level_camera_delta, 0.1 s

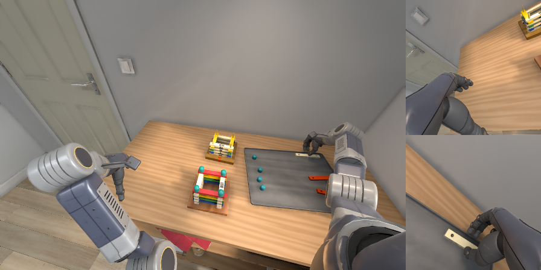R 551 581 571, 0 100 -1, 11 1 99, 24, tips 14 27 124, 24 66 126, 6 66 125, -10 41 66, -21 40 59. L -244 423 289, 0 100 0, 13 0 -99, 96, tips 15 12 123, 21 -106 124, 4 -106 125, -13 -107 122, -28 -104 102. Base. Camera 627, 0 64 77, 100 0 0

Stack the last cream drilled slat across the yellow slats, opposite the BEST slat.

R507510496501499500499t500500500i500500500m500500500l500500499 L500500500 B500500500
